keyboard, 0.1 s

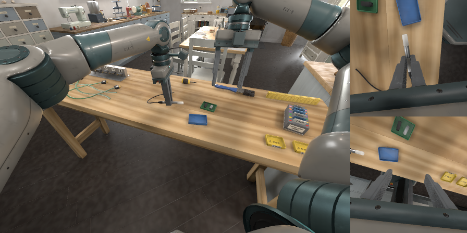R 190 243 458, -5 96 -28, 99 0 -17, 82. L -26 348 492, 12 99 -3, -22 0 -98, 10. Camera 419, 0 66 75, 100 0 0

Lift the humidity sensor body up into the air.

R> a5 w1 k2 e4 j1 x6 L> r3 s1 l1 x10
